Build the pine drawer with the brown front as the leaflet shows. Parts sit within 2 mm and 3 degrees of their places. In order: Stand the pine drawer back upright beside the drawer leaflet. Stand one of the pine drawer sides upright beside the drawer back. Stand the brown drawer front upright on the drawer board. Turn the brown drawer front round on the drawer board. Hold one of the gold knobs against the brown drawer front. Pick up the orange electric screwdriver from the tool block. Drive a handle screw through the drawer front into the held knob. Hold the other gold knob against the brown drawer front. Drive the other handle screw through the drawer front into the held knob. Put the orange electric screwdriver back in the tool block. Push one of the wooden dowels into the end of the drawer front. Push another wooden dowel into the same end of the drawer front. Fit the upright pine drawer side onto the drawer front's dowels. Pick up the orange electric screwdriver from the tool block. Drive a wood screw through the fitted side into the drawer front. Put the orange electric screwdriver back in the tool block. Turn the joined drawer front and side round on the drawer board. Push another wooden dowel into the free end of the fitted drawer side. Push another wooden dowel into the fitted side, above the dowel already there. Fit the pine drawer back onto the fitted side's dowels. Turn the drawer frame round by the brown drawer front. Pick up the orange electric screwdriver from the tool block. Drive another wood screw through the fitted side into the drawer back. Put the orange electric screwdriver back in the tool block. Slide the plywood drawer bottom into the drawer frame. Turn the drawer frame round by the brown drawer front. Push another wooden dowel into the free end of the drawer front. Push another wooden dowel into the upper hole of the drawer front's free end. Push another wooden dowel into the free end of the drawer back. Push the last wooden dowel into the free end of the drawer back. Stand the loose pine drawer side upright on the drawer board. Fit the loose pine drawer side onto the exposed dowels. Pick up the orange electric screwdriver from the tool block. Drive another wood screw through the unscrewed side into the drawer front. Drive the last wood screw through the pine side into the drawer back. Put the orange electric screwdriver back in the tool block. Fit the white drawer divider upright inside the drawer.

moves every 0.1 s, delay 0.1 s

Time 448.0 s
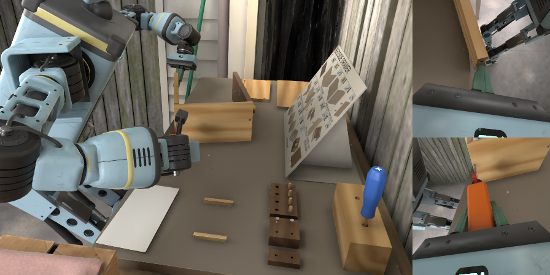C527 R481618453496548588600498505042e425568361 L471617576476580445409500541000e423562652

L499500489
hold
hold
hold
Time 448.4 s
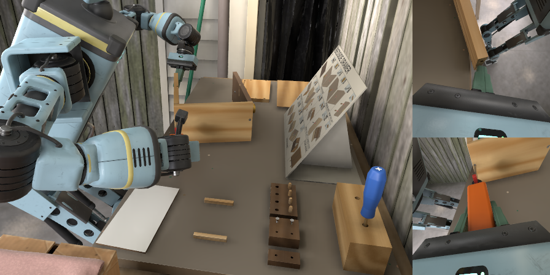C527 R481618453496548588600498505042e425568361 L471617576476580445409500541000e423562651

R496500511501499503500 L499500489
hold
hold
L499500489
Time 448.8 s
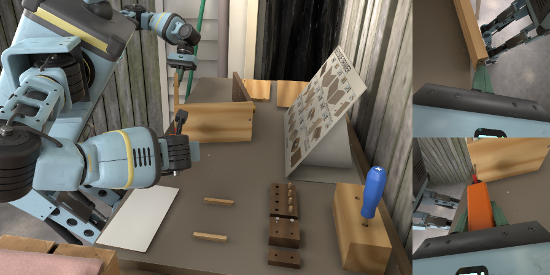C527 R481618453496548588600499505042e425568361 L471617576476580445409500541000e424562651

hold
L499500489
hold
L500500489
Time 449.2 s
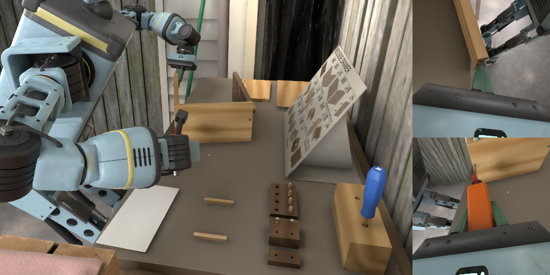C527 R481618453496548588600499505042e425568361 L471617575476580445409500541000e424562651

hold
L499500489
L499500489
hold
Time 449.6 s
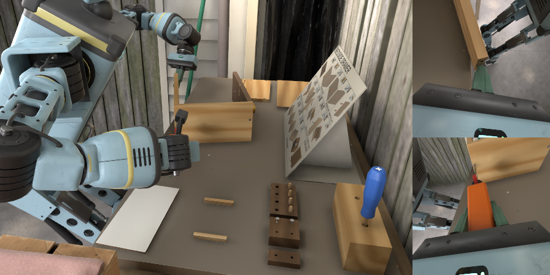C527 R481618453496548588600498505042e425568361 L471617575475580445409500541000e424562651

hold
hold
hold
hold
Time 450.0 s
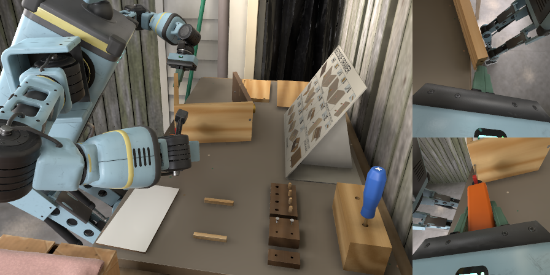C527 R481618453496548588600498505042e425568361 L471617575475580445409500541000e424562651

hold
hold
hold
hold
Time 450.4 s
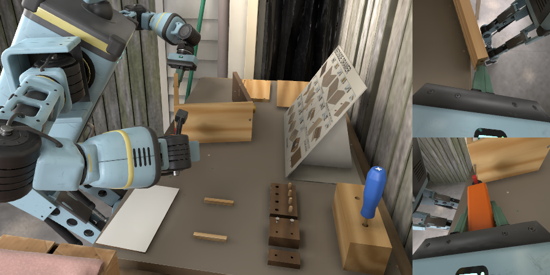C527 R481618453496548588600498505042e425568361 L471617575475580445409500541000e424562651

hold
R496499511 L500500490
R496499513 L500500489
hold
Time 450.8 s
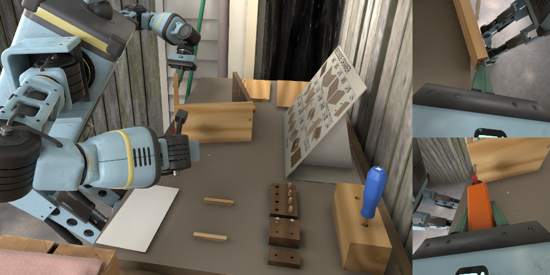C527 R481618453496548588600498505042e425568361 L471617575475580445409500541000e424562651

R496500513502498503500 L499500489
L499500489496500499500
hold
hold
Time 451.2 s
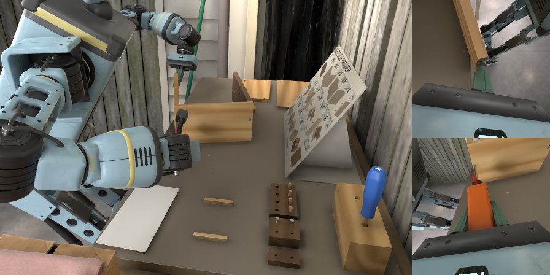C527 R481618453496548588600498506042e426568361 L471617575476580445409501541000e424562651

R495499513
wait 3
R495500513
hold
hold
R495499513
hold
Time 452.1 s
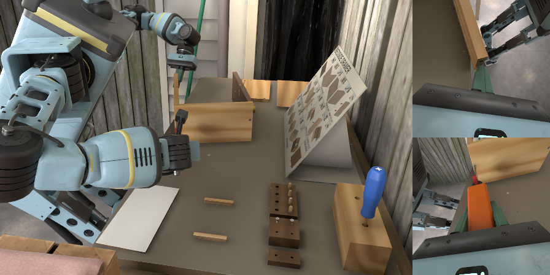C527 R481618454496548588600498506042e426568361 L471617575476580445409501541000e424562651

hold
R495500514
hold
hold
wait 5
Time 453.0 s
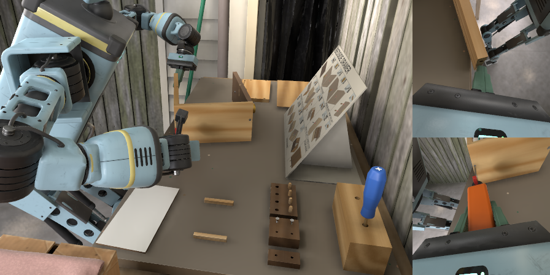C527 R481618454496548588600498506042e426568361 L471617575476580445409501541000e424562651

hold
hold
hold
R495499514
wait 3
R495500514
hold
hold
R496500506501500503500 L499501494498500500500
R499499498500500503500 L499501500500501500500
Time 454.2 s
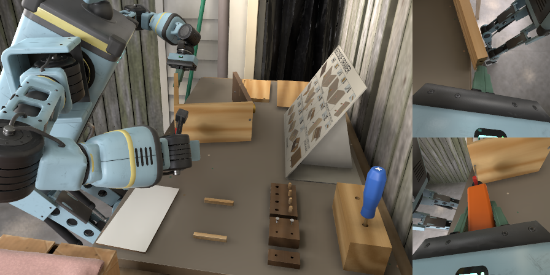C527 R481618454496548588600498506042e426568361 L471617575476580445409501541000e424562651

R503499487499499501500 L497500508
R509497477498498497500 L496497515
R521490476493497491500 L496487518499499500500
R534484478489495486500 L497480517
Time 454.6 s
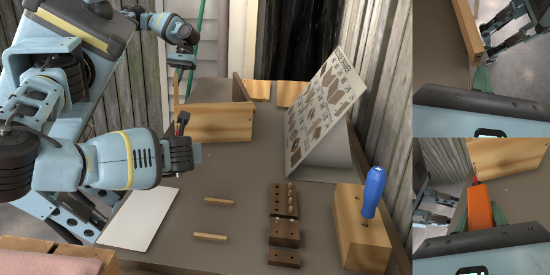C527 R482618449495549587600498507042e424568361 L470616578475580445409500542000e421563652

R541481480487494484500 L499485511
R542481480486494483500
R542480480486494482500
R542480480486493483500e522490504
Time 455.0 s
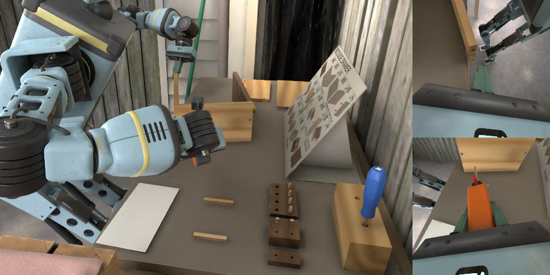C527 R498611440501565576596479517042e431566361 L470610582476580445409501541000e417563652

R542480480486493483500e523487506 Le500498500
R542480480486493483500e522488508
R542480479486493484500e521489508
R541478479486493485500e523486510
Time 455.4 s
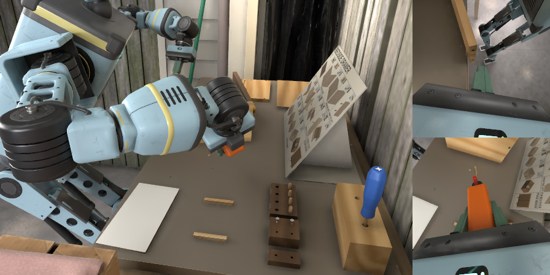C527 R516603431512578561586461534042e441562364 L470611582475580445409501542000e417563652

R542478480485492485500
R542478480484491486500
R542478479483490488500
R542478479482490489500
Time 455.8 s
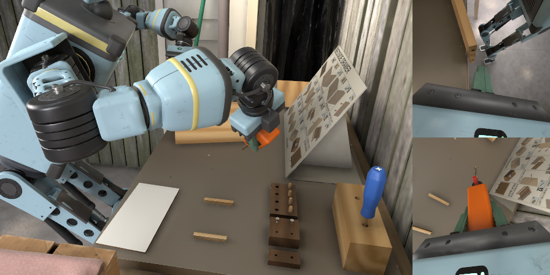C527 R534594422523587545571454553042e451556368 L469611582475580445409501542000e417564652

R542479479482490490500
R541479479482490491500
R540478479481490492500e527481524
R540477479481490492500e527481526
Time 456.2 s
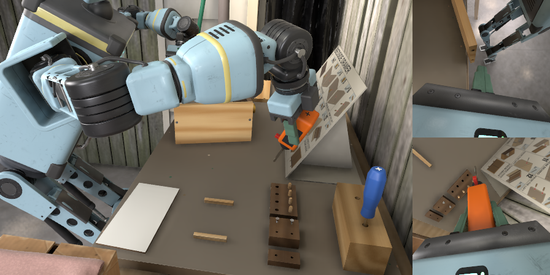C527 R552585412530592525555462574042e463550377 L470611582475580445409501542000e417564652

R541477479481490492500e524484527
R541478479481489492500e525486529
R541478480481489492500e524488531
R539481480481490492500e524491531
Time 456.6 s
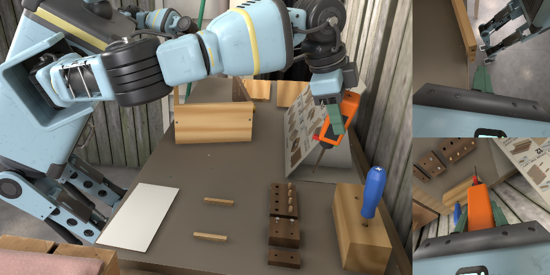C527 R569576403538592504539480590042e474542388 L470611582475580445409501542000e417563652

R531494485485492494500
R520507490490495496500
R510509494495497498500
R503504498
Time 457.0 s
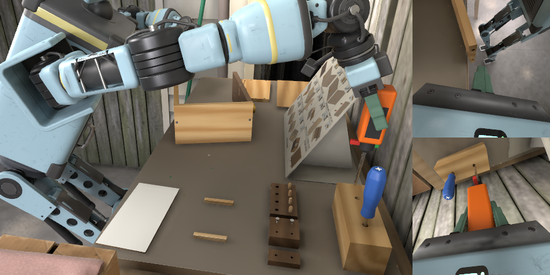C527 R582573397546588489527498596042e482541398 L470611582475580445409501542000e417564652

hold
L499500501
hold
hold
